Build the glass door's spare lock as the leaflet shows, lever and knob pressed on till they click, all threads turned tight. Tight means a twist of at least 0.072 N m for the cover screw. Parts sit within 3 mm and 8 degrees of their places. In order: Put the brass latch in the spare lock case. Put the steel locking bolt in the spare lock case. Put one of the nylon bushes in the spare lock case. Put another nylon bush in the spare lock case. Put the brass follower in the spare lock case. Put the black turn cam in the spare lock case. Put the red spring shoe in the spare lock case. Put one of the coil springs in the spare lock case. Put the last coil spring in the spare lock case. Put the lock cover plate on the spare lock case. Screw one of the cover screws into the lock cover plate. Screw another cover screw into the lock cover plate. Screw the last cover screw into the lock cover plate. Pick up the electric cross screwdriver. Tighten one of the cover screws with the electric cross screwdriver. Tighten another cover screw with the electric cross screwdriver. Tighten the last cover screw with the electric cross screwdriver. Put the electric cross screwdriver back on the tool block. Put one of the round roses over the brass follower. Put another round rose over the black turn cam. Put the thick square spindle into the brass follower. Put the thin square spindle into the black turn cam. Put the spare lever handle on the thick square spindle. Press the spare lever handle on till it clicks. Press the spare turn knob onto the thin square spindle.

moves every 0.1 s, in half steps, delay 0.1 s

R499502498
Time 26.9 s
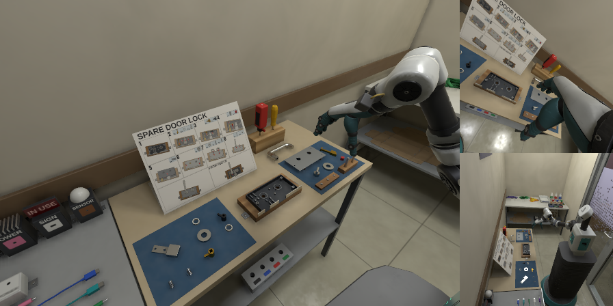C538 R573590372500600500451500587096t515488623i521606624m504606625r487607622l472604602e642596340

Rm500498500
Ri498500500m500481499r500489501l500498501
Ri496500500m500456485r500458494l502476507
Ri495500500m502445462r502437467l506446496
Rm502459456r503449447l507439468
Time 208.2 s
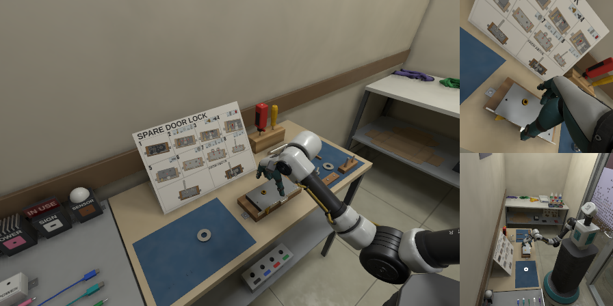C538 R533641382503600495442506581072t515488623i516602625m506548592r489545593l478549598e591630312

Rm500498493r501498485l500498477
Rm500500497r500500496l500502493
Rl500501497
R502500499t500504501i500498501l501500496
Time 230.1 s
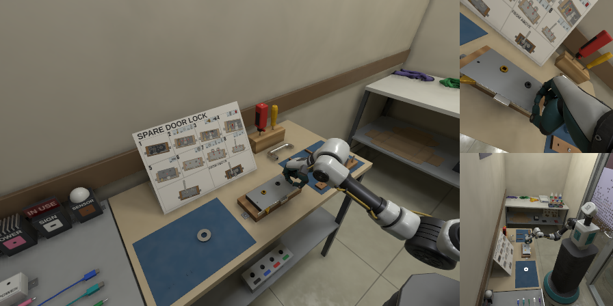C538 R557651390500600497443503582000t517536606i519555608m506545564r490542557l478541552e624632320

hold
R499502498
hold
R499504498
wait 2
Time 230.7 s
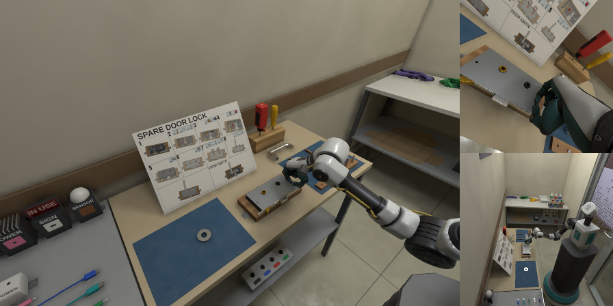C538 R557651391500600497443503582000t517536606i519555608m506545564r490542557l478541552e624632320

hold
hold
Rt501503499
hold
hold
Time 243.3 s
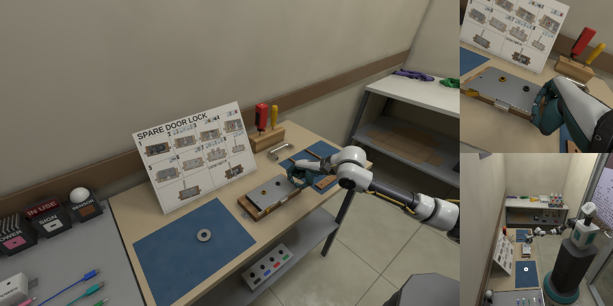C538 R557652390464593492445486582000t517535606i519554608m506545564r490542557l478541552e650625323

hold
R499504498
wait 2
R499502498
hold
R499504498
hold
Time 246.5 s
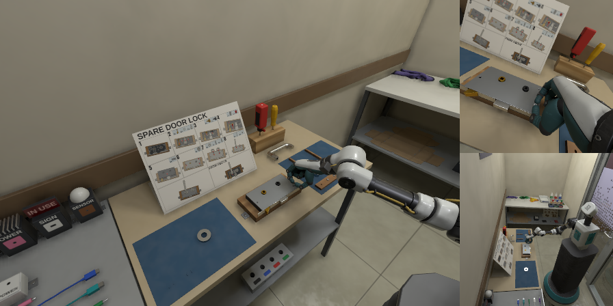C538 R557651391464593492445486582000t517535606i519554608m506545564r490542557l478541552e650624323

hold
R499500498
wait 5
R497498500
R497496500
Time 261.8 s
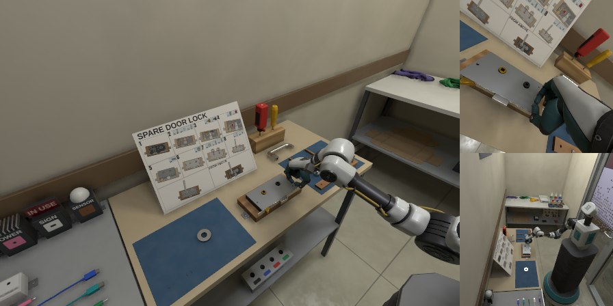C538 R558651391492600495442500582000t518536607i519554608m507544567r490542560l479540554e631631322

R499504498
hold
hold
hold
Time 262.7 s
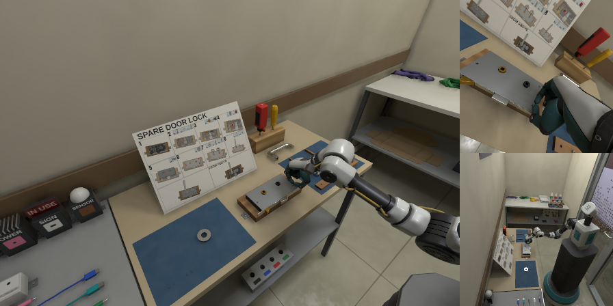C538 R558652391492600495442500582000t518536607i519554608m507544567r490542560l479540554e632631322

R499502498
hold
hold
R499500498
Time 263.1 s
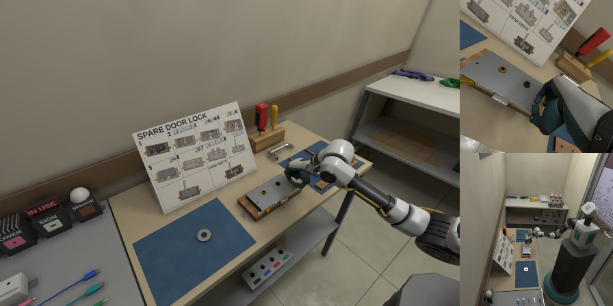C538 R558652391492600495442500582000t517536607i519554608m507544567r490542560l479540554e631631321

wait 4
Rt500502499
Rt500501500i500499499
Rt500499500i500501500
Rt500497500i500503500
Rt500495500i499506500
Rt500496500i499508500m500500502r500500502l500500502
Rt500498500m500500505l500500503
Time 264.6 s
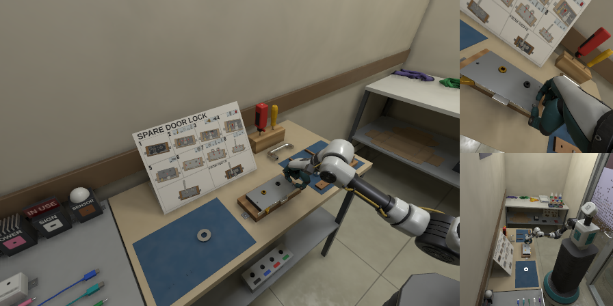C538 R558652391492600495442500582007t517531607i518563608m507543573r490542563l478540557e631631321

R500484500
R502482499r500499501l501499501
R500472497r500499501
R499460498
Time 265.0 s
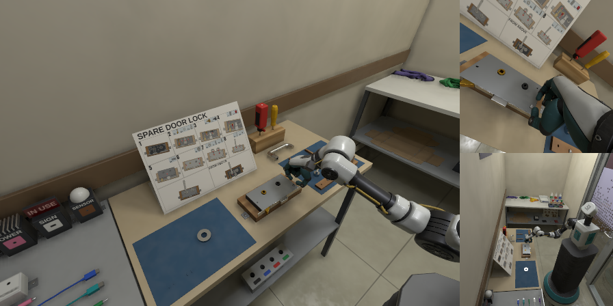C538 R558648391492600495442500582007t517531607i518563608m507543574r490541565l479539559e632630323

R499460498
R499468498
R499484498
hold
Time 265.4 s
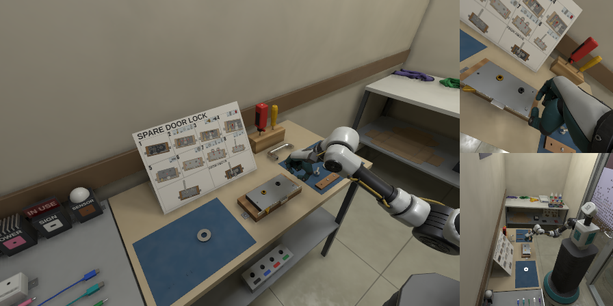C538 R558641391492600495442500582007t517531607i518563608m507543574r490541566l479539560e632628326

hold
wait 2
R532508509500524497500
R564516520501550494500
R583520526502562493500
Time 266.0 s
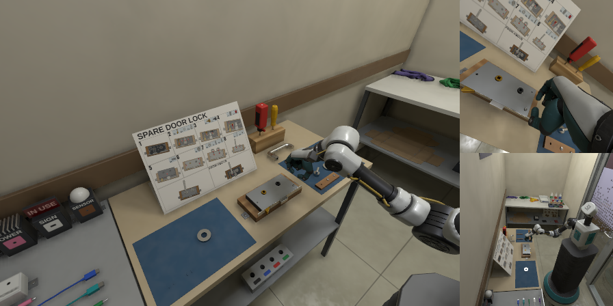C538 R562642392493600496451500587007t517531607i518563608m507543574r490541566l479539560e635628326

R583518526502562493500
R582518527502564493500
R582518527502564493500
R582520527502564493500
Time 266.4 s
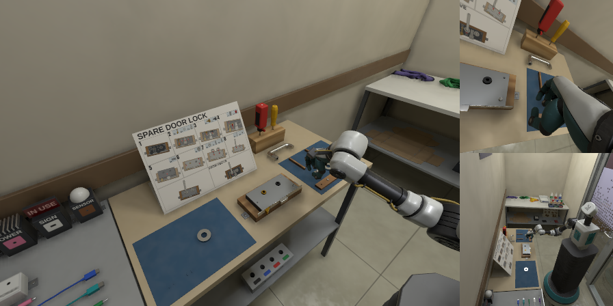C538 R579645399496600500494500600007t517531607i518563608m507543574r490541566l479539560e642626326

R579520526502562493500
R564516520501552494500
R548512515502536496500
R532506509502524496500
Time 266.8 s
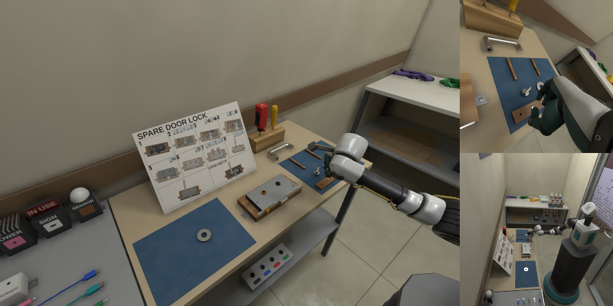C538 R593648404499600501530499596007t517531607i518563608m507543574r490541566l479539560e643625327

R521506505500516497500
R508504501499510498500
R503502500
hold
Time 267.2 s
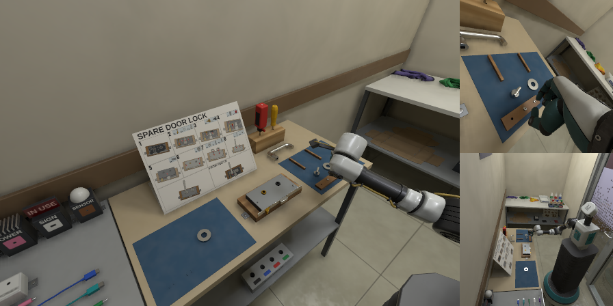C538 R598649405501600502542498591007t517531607i518563608m507543574r490541566l479539560e644624328

hold
hold
R499518498503498500500
R497534500
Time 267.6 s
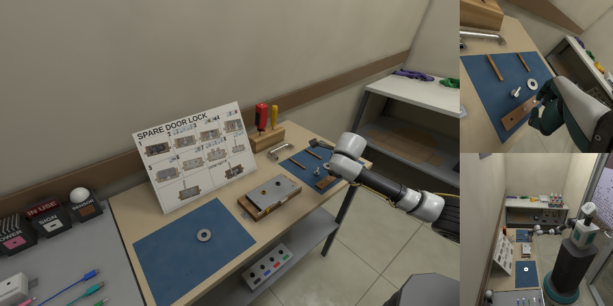C538 R598649406501600502542498591007t517531607i518563608m507543574r490541566l479539560e643624328

R499544498
R498542501
R499534498
R499524498
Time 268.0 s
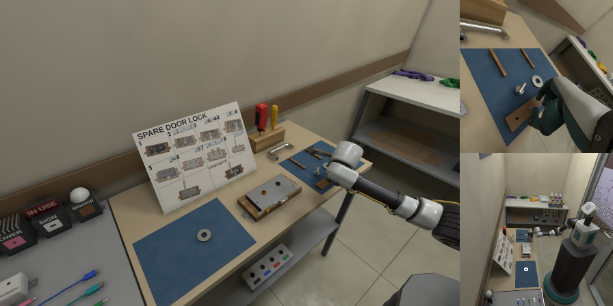C538 R598658406501600502542497591007t517531607i518563608m507543574r490541566l479539560e642626325

R499518498
R499518498
R499514498
R499510498
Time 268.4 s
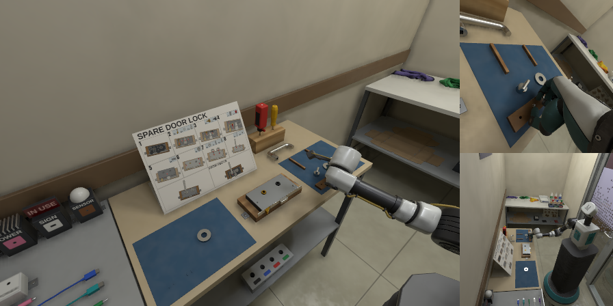C538 R598661406501600503542497591007t517531607i518563608m507543574r490541566l479539560e641628323

R499508498
R499506498
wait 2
Rt500505500i500495500
hold
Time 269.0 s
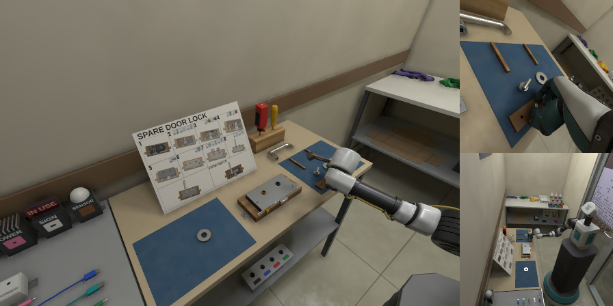C538 R598662406501600503542497591007t517531607i518563608m507543574r490541566l479539560e641628322

Ri501495500
Ri501495500
Ri501495500
Rt500496500i500495500
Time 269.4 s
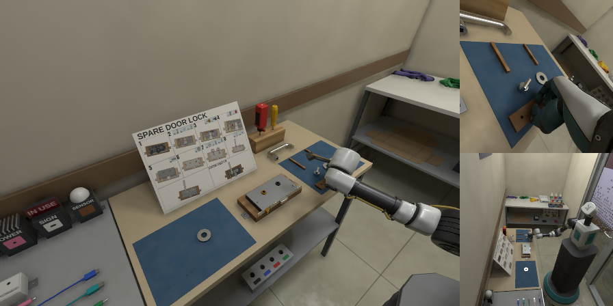C538 R597662406501600503542497591000t517535607i519557608m507543574r490541566l479539560e641628322

Rt501499499i500499499
R500504497t501502498i501497498m500500498r500500499l500500498
Rm500500497r500500497
Rt500503499i500497499m500500497l501500497
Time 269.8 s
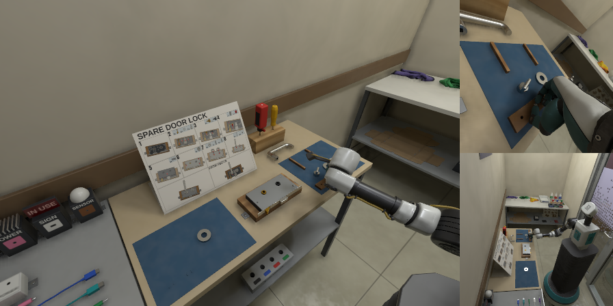C538 R598663406501600503542497591000t518534606i519555607m507543574r490541565l479539559e641628322

Rm500500497r500500497
Rm500500497r500500497l501501497
Rt500503499m500500497
R499500498i500496498m500500497r500500497l500500498
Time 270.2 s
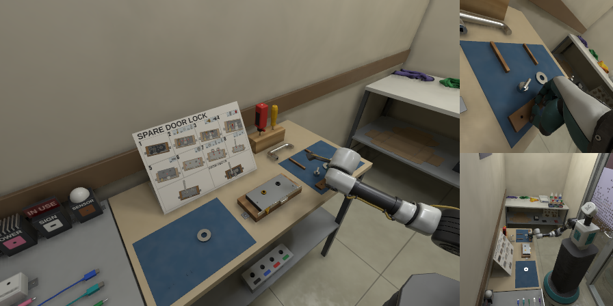C538 R598663406501600503542497591000t518535606i519554607m507543570r490540562l479539556e641628322

R499496498i501496498m500500497r500501498l500501498
R499488498i500497499r500501498
R500476500m500501498
R497462500r500501499
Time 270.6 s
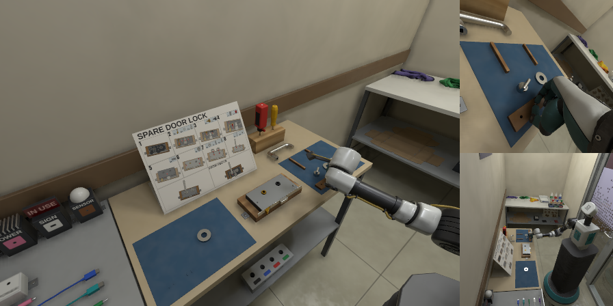C538 R598662406501600503542497591000t517535606i519554607m507543566r490541559l479540553e641628323

R489434498500496500500i501496498
R478412497500490500500
R448430496498470501500t501504498
R419468495497448500500
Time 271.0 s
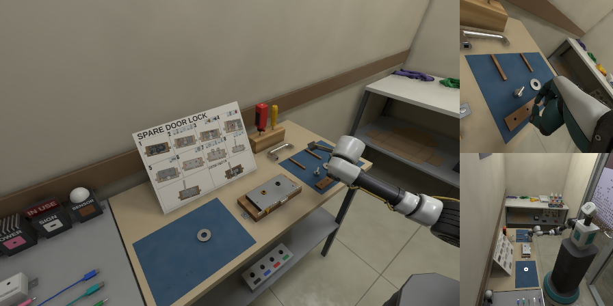C538 R595647405501600503537497593000t517535606i519554608m507544565r490542558l479541553e641625328

R399494494496436501500
R394500494497432502500
R392500495497432502500
R394502494498434501500
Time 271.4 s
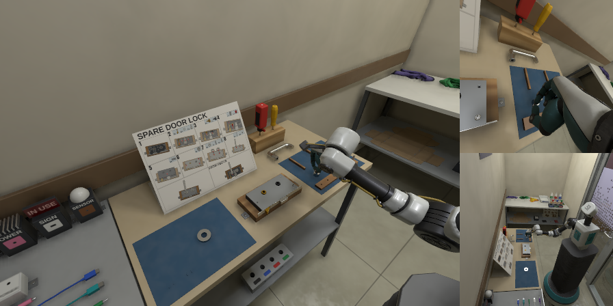C538 R575645404500600500493500600000t518535606i519554608m507544565r490542558l479541553e628628327

R389502494498432501500
R395504495497436502500
R420510496498450501500
R452518495498468501500
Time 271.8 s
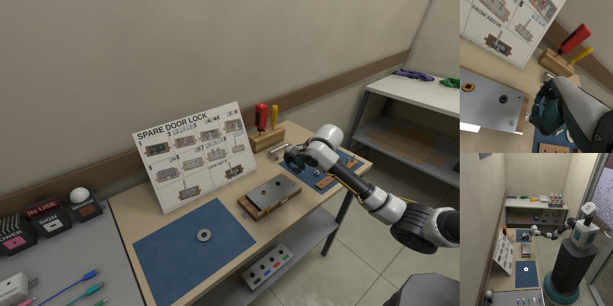C538 R555645403500600498454502589000t518535606i519554608m507544565r490542558l479541553e616628328

R479526495
R493524498
R499518498
R502508499500500500500
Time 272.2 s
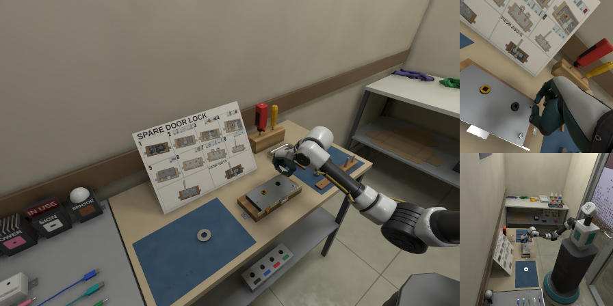C538 R549649403500600497442502582000t518535606i519554608m507544565r490542558l479541553e612628327

hold
hold
R499500498
hold
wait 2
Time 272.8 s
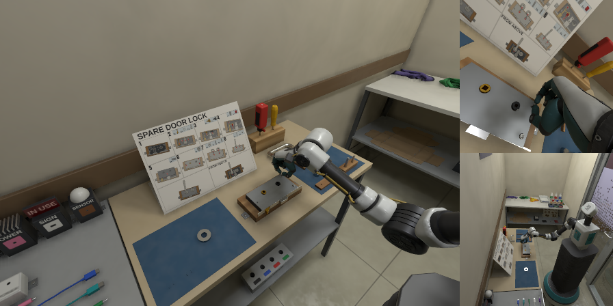C538 R549650403500600497442502581000t518535606i519554608m507544565r490542558l479541553e612628327

R499502498
R499506498
R500506500
R500506500
R500504500
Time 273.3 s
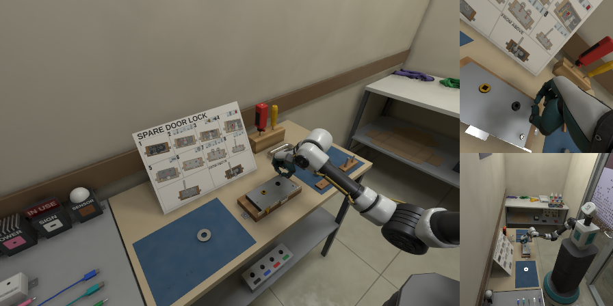C538 R549651403500600497442502582000t518535606i519554608m507544565r490542558l479541553e612628327

R499504498
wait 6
R499502498
hold
R499502498
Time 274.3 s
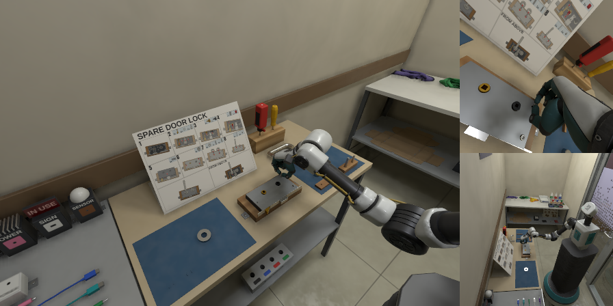C538 R549651403500600497442502582000t518535606i519554608m507544565r490542558l479541553e612628327

R500502497
hold
R500502497
R499502498
hold
R499502498
hold
R500504497
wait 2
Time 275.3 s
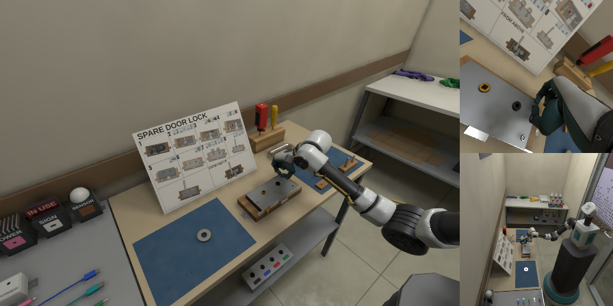C538 R549652403500600497442502581000t518535606i519554608m507544565r490542558l479541553e612628327

R499502498
hold
R499502498
R499502498
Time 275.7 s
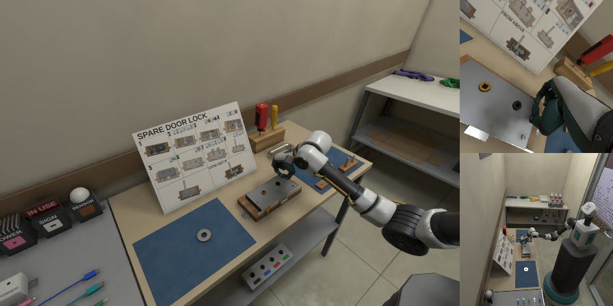C538 R549652403500600497442502582000t518535606i519554608m507544565r490542558l479541553e612628326

hold
R499500498
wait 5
Rt500503499i500498499
Rt500501500i500499500
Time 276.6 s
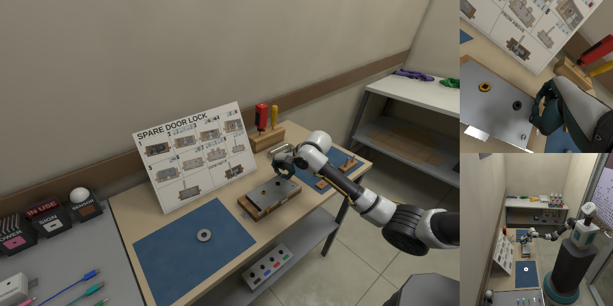C538 R549652403499600497442502581000t518535606i519554608m507544565r490542558l479541553e612628326

Rt500498500i500502500
Rt500495501i500504500
Rt500494501i499509500m500500502r500499502l500500501
Rt500498500m500499505r500500503l500500503
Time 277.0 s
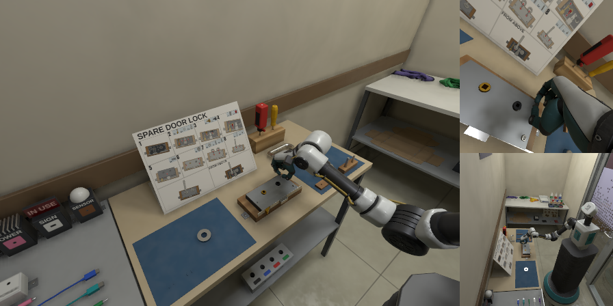C538 R549652403499600497442502581006t518530607i519558608m507544565r490542559l479541553e612628327

Rt500501499m500500506r500500504
Rm500500506r500500504l500500503
R500498497r500500502
R500492497m499500503r500500502l500500502
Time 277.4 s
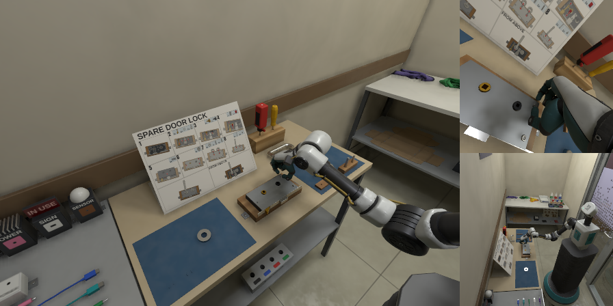C538 R549652403499600497442502582007t518531606i518563608m507544572r490541563l478541556e612628327

R499486498r500500502
R499484498
R499476498r500499501l500499501
R500464500r500499501
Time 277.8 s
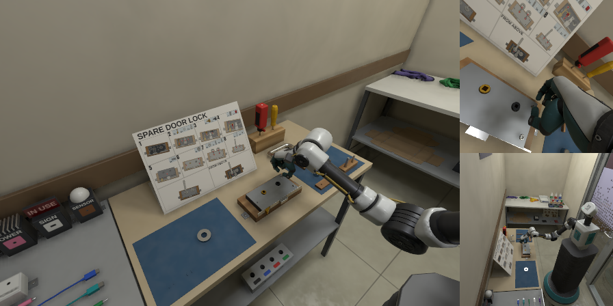C538 R549649403500600497442502582007t518531606i518563608m506544574r490541565l478541558e612628327

R500458500
R500464497l501499501
R500478497
R500490497
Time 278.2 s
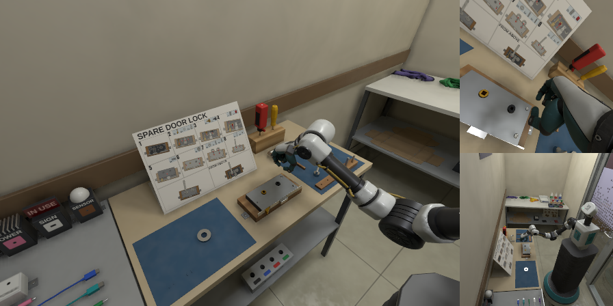C538 R549641403500600497442502582007t518531606i518563608m506544574r490540566l479539559e611626330

hold
R499500498
hold
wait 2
R547508503502526499500
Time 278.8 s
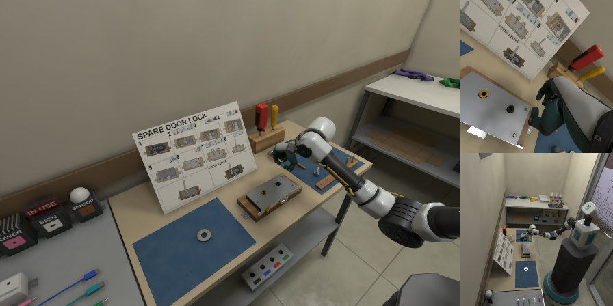C538 R549641403500600497442502582007t518531606i518563608m506544574r490540566l479539560e611626330

R593514509503550498500
R623518512504562499500
R621518513504564499500
R618520512503564498500
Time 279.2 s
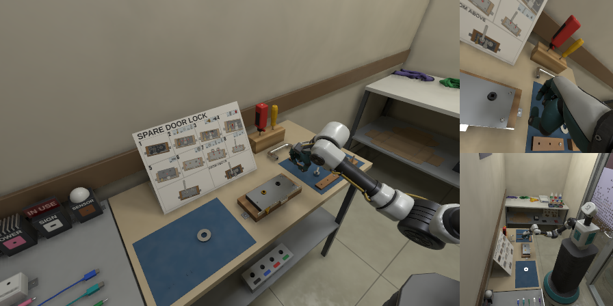C538 R567644406499600499472501596007t518531606i518563608m506544574r490540566l479539560e624627329

R618520512502564499500
R618518512503564498500
R615516512503562498500
R593514509503550498500
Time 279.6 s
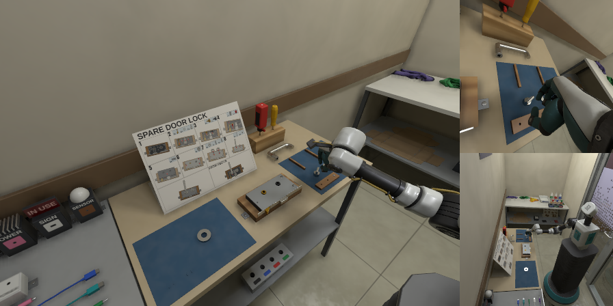C538 R591647409500600501517499599007t518531606i518563608m506544574r490540566l479539560e643623330

R568510508502536499500
R542508504500524500500
R530506503502518499500
R514504499
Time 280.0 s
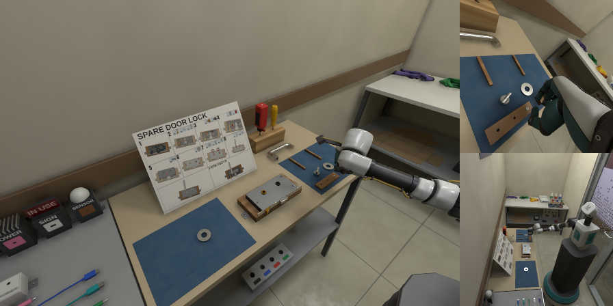C538 R605649411501600502540498592007t518531606i518563608m506544574r490540566l479539560e653617332

hold
hold
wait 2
R500518500
R498534501498500501500
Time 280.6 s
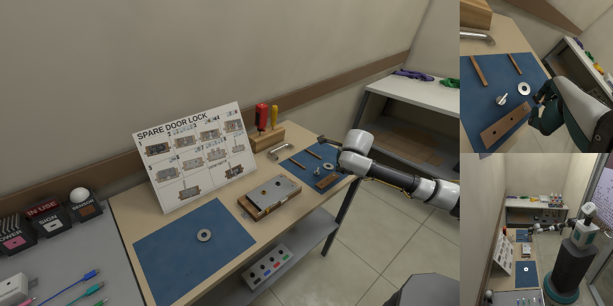C538 R606649411501600503542497591007t518531606i518563608m506544574r490540566l479539560e654616332

R497544500
R497542500
R499534498
R499524498
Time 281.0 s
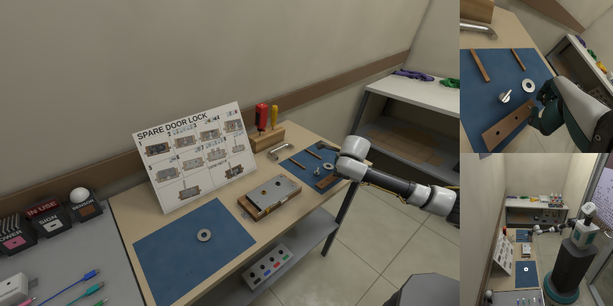C538 R606657411501600502542498591007t518531606i518563608m506544574r490540566l479539560e651620329

R499518498
R499516498
R499512498
R499510498
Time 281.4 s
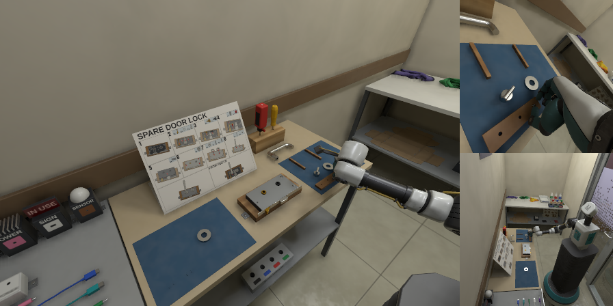C538 R606661411501600502542498591007t518531606i518563608m506544574r490540566l479539560e649622327

R499508498
R499508498
hold
hold
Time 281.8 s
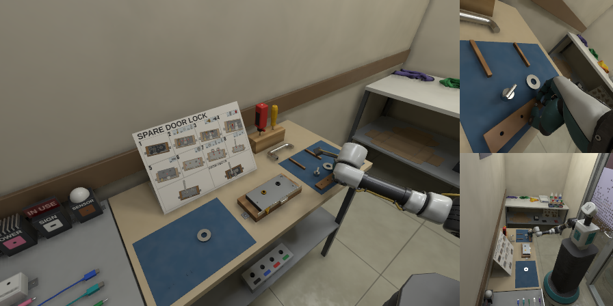C538 R606663411501600502542498591007t518531606i518563608m506544574r490540566l479539560e649622327

Rt500505500i500495500
hold
hold
Ri501495500
hold
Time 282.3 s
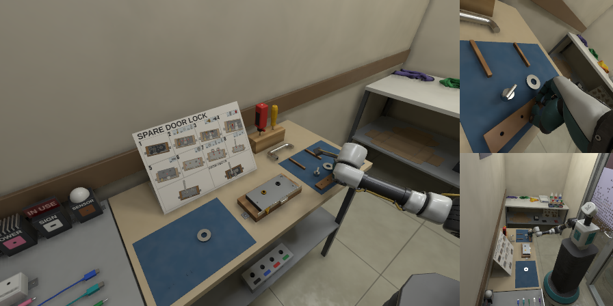C538 R606663411501600502542498591001t518536606i518559608m506544574r490540566l479539560e649622327

Rt500496500i501495500
Rt500498500i499500500
R499504498t500502499i500498499m500500499r500500499l500500499
Rt500504498i500497498m500500497r500500497l500500497
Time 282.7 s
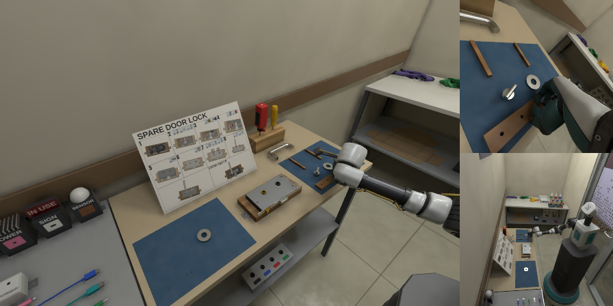C538 R606663411501600502542498591001t518534606i519555608m506544574r490540566l479539560e649622327

Rt500504499
Rm500500497r500500497l501500497
Rm500500497r500500497l501501498
Rm500500497l501501498
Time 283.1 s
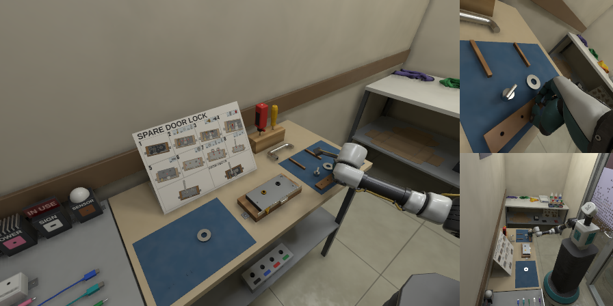C538 R606663411501600502542498591000t517535606i519555607m506544571r491540563l479539557e649622327

Rm500500497r499500497l500500498
R499498498
R500492500m500500497r500501498l500501498
R500484500
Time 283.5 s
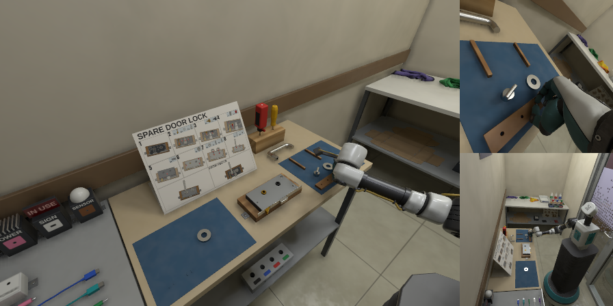C538 R606662411501600502542498591000t517535606i519555607m506544567r490540560l479539554e649622327

R499472498
R498450497t501504498m500500499r499501499l500501499
R492422496
R475420489500492500500
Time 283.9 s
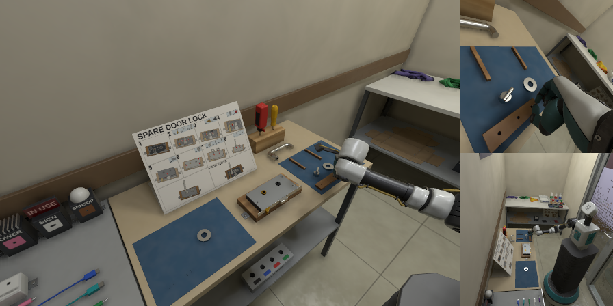C538 R606654411501600502542498591000t518536606i519555607m506544565r490542558l479541552e652618331

R449446478498476501500
R428476466498464501500
R417494461497460500500
R412500461497460500500t500502499i500498500l500500501
